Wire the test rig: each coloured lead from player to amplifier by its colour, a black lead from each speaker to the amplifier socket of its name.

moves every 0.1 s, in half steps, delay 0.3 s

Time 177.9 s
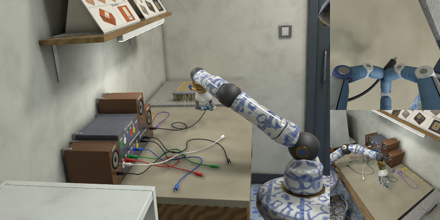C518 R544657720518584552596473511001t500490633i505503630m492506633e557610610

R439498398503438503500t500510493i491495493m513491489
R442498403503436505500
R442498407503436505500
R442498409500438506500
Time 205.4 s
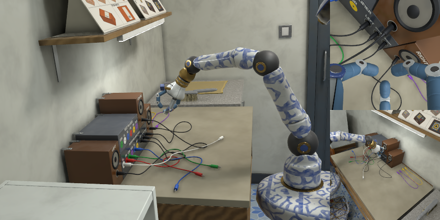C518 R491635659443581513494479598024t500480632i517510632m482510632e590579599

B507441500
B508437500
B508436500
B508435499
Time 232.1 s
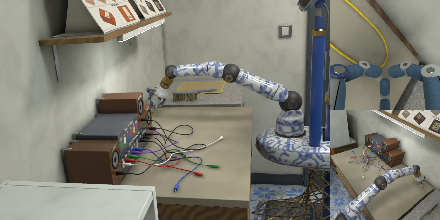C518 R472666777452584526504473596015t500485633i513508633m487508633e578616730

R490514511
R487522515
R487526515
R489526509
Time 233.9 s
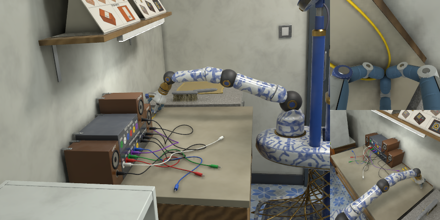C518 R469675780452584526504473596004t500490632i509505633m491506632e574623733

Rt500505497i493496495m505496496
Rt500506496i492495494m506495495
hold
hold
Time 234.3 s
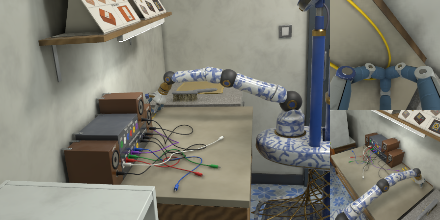C518 R469675780452584526504473596000t500493634i507504634m494505634e574623733

R500494500t500506496i491495493m507494494
R500488500t500509493i488493489m511492490
R499480502i488493490m511492491
R500474500t500506496i491495493m508494494
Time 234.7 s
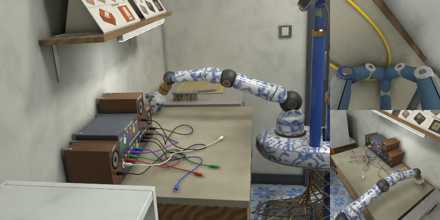C518 R469675780452584526504472596000t500493633i506504634m494505633e574623733

R500474500i493496494m506495495
R500476500
R500488500
R500494500
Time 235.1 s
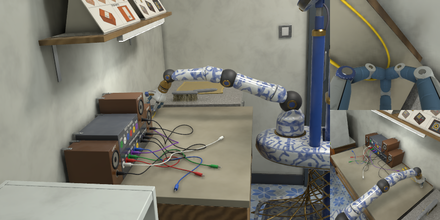C518 R469671780452584526504473596000t500493633i506504633m494505633e575623734

hold
hold
R505500497
R514500496500502500500
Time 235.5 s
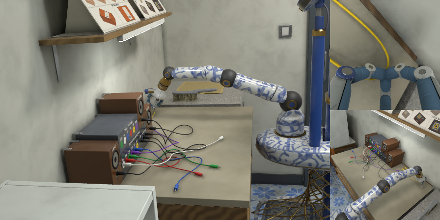C518 R469668780452584526505473596000t500493633i506504634m494505633e575623735

R528498492500504500500
R543498491500508500500
R559498486500514500500
R571498484501518498500i491495493m508494494
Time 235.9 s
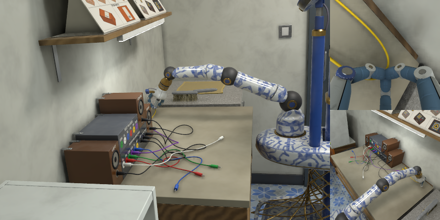C518 R471668779452584527505473596000t500493633i506504634m494505633e576621733

R582498481501522498500t500507495i490494492m509494493
R589500481499524497500t500508494i489493491m510493492e546444437
R591500480499524497500t500509494i488493490m511492491e547452440
R591500480501526498500t500510493i487492489m512492490e550456445
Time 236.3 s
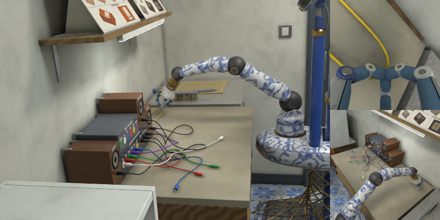C518 R484668776455583532516472595000t500493633i506504634m494505633e583606724

R591498480501526498500t500511492i486492488m513491489e551462449
R589498479499526497500
R589500479499526497500
R589500479501524498500
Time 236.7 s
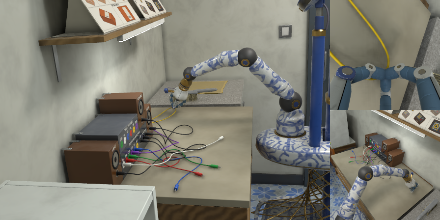C518 R503668772461583539532473591000t500494633i505504633m494505633e595594711

R589498479501524498500
R589498479501526496500
R589498481501526496500
R587498480501526498500
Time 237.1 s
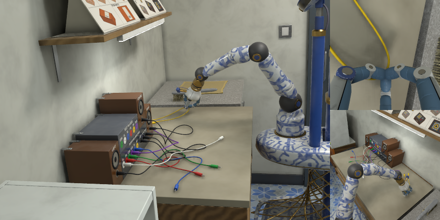C518 R523668768468584545548474584000t500494633i505504633m494505633e606587702

R589498479501526498500
R589498479501524498500
R587496480501518498500
R585496480501512498500
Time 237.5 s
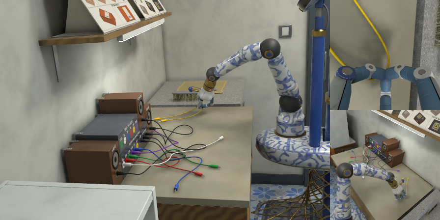C518 R543668764477584549562473574000t500494633i505504633m494505633e618582694

R575496483
R564496485
R545496492501502498500
R525496494
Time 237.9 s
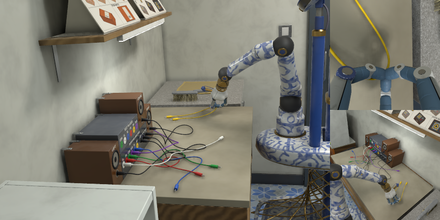C518 R561668759483584551570474567000t500494633i505504633m494505633e632580688

R511496497t500509494i488493490m511492491
Rt500506496i492495493m508494494
Rt500505496i493496494m506495495
hold
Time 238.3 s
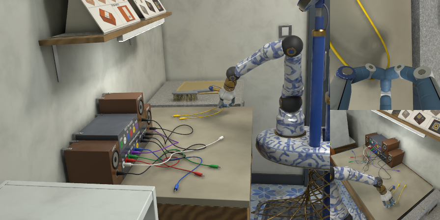C518 R570668757484584552570473566000t500494633i505504633m494505633e641580684

R500500500
B499503500
B498508500
B496514500
B495519500
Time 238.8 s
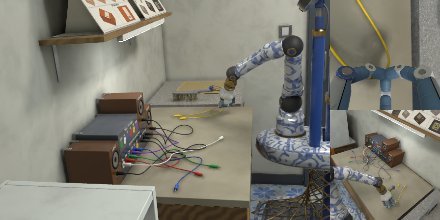C518 R570668757484584552570473566000t500493633i506504634m494505633e641580684

B494524500
B492528500
B491533500
B490536500
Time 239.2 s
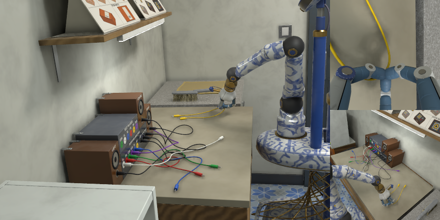C518 R569668752484584552570473566000t500493633i506504634m494505633e641580678

B489539500
B489541500
B488544500
B488545500
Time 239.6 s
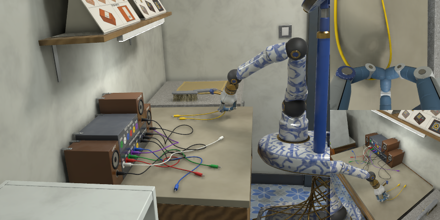C518 R568668738484584552570473566000t500493633i506504634m494505633e639580664

B488545499
B488543499
B488542500
B489541500
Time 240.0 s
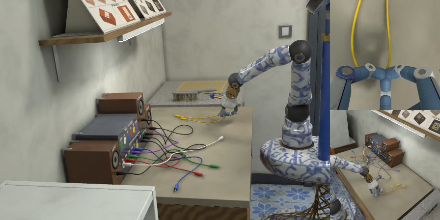C518 R567668718484584552570473566000t500493633i506504634m494505633e638580645

B490539500
B490536500
B491532500
B492527500
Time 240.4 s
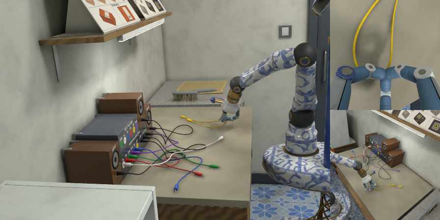C518 R565668700484584552570473566000t500493633i506504634m494505633e636580626

B494522500
B495518500
B497513500
B499506500
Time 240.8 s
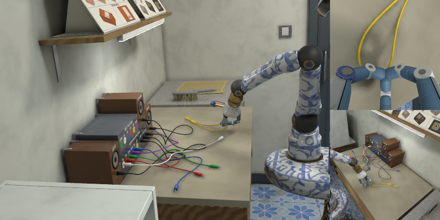C518 R564668685484584552570473566000t500493633i506504634m494505633e635580612

hold
hold
hold
hold
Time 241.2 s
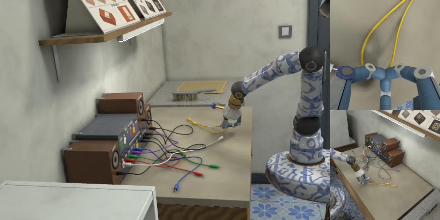C518 R563668679484584552570473566000t500493633i506504634m494505633e634580606

R500510500
R500520500
R500520500
R500516500
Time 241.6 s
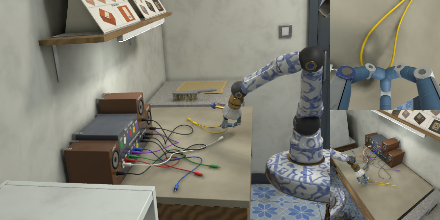C518 R563668679484584552570473566000t500493633i506504634m494505633e634580606

hold
hold
hold
Rt500504497i495497495m505496496
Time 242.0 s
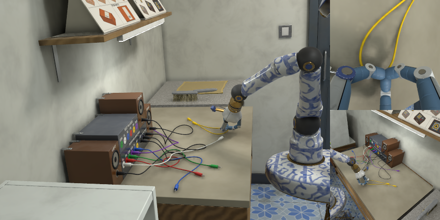C518 R563672679484584552570473566000t500493633i506504634m494505633e632580606

Rt500497498i501500497m499500498
Rt500489500i509505499m492504499
Rt500487501i511506499m489505500
Rt500489501m490505501
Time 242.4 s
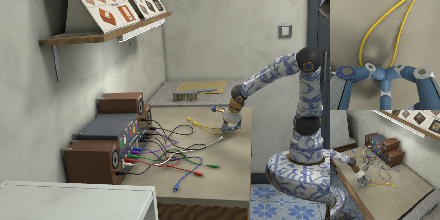C518 R563672679484584552570473566000t500493633i506504634m494505633e632580606

Rt500495500
hold
hold
hold
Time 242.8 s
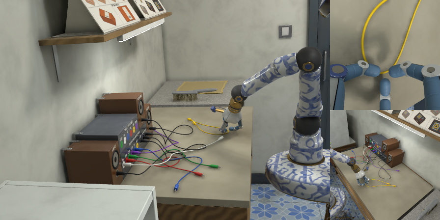C518 R563672679484584552570473566020t500481633i515508632m485509632e632580606

hold
R500496500
R500488500
R500478500
R500468500
R500458500
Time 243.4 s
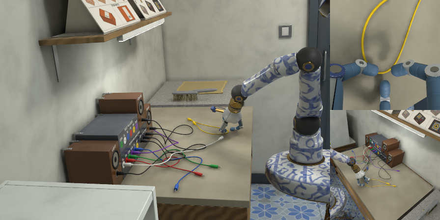C518 R563672679484584552570473566024t500480633i517510632m482510633e632580606

R500454500
R499464502
R499484502e507498504
hold
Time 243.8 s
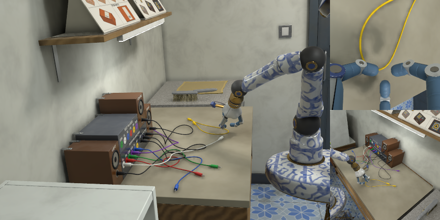C518 R563665679484584552570473566024t500480633i517510632m482510633e636580605

R500500500
hold
R494496504
R485488514
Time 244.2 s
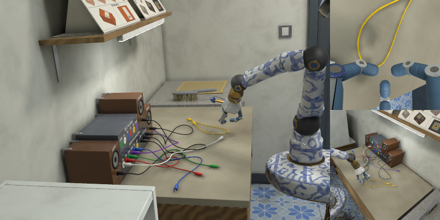C518 R563661680484584552570473566024t500480633i517510632m482510633e638580606

R465486528500502500500
R442486546
R427490560500504500500
R418494568502506501500
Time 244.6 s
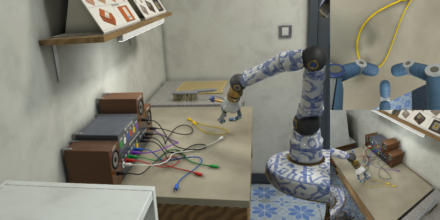C518 R562659681484584552570473566024t500480633i517510632m482510633e637579607

R416500567501506503500
R418506568499506502500
R423516565499504502500
R435532554501502503500
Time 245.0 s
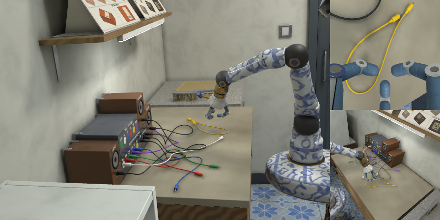C518 R548657693487584553572472563024t500480633i517510632m482510633e621579617

R456536538
R473528523
R487516513
R494508504
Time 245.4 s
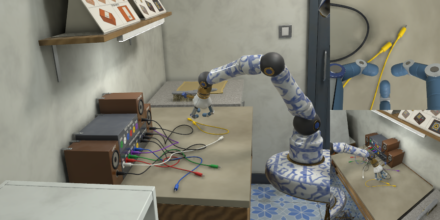C518 R532661706489584553575472560024t500480633i517510632m482510633e600587623

R497502501500500500500
hold
hold
R499506508
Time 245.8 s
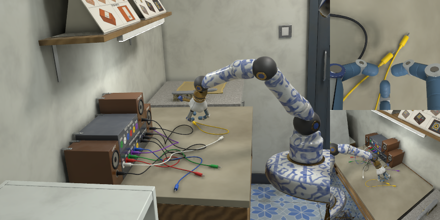C518 R528665709488584553575473560024t500480633i517510632m482510633e595590625

R499512516
R497522522
R497528522
R497528516
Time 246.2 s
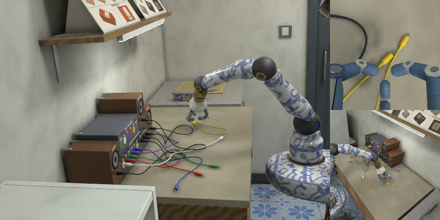C518 R528665710488584553575473560024t500480633i517510632m482510633e594590625

R499526508
R501522503
R499516502
R500508500
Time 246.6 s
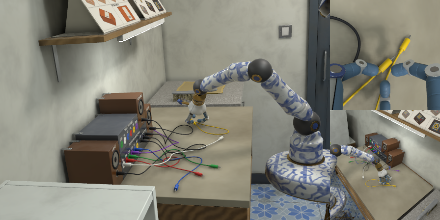C518 R527671714488584553575473560024t500480633i517510632m482510633e591592628

hold
Rm500499500
hold
Rt500501500
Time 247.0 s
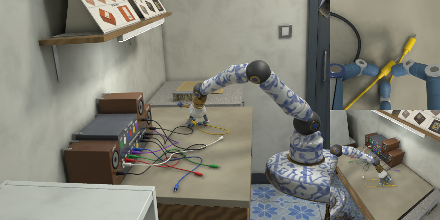C518 R527674714488584553575472560024t500480633i517510632m483511633e589594628

R499504502m500498500
hold
hold
Rt500501499i499500500
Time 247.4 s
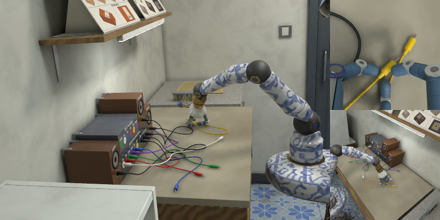C518 R527674714488584553575472560024t500480633i517510632m483511632e589594628

Rt500505500i496498500m504497500
hold
Ri496498500
Rt500504500i496498500m504496500
Rt500504500i496498500m504496500
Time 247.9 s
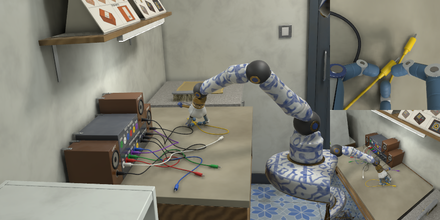C518 R527674714488584553575472560022t500482632i516510632m483511632e589594628

Rt500504500i496498500
R500502500t500499500i501500500m504496500
R500502500499500502500i501500500m504496500
Rm504496500
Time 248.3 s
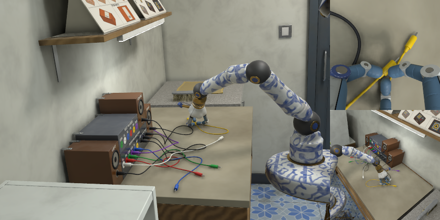C518 R527674715488584553575472560011t500487633i512507632m488508633e589594628

Rt500502499i498499499m501498498
Rt500504498i495497497m503497496
Rt500505498
Ri495497498
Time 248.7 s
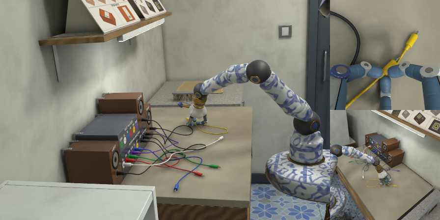C518 R527674714488584553575473560009t500487633i512507632m492506633e589593628

Rm504496497
Rt500504497m504496496
Rt500505497
hold
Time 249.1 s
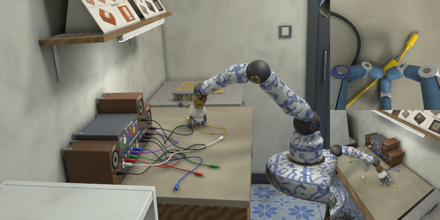C518 R527674714488584553575473560005t500488633i509505630m492506632e589593628

R499496502t500507496i496498498m508494494
R499486502i495497497m508493493
R500474500t500507495i494497496m509493492
R500466500t500508495i494497496m510492492
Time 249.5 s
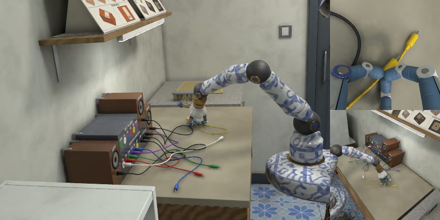C518 R527674714488584553575473560003t500489632i507503629m493506632e589593628

R500464500i493496496m511492491
R500462500
R500462500t500509494i492496495m512491490
R500464500
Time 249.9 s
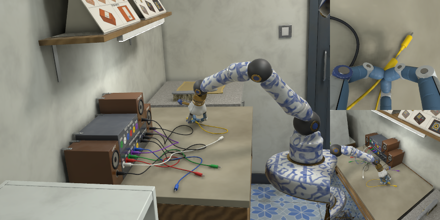C518 R527670715487584553575473560001t500490632i506503629m493506632e591592628

R500472500
R500486500t500510493i491495494m513491489
hold
hold
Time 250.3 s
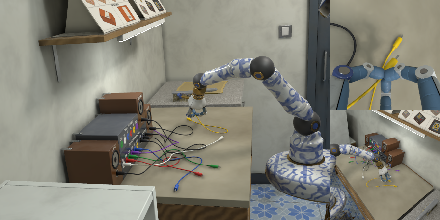C518 R527662715488584553575473560001t500491633i506503630m493506633e594590629

hold
R496490488
R489480469500498500500
R479474438502490501500
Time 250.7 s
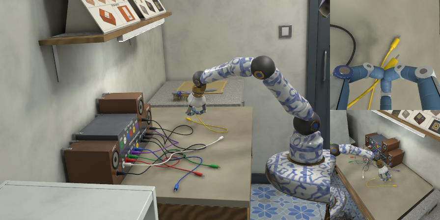C518 R527660715488584553575473560001t500491633i506503630m493506633e594590629

R470476412501482503500
R465482396501476503500
R463488389501472503500
R461492388501470504500
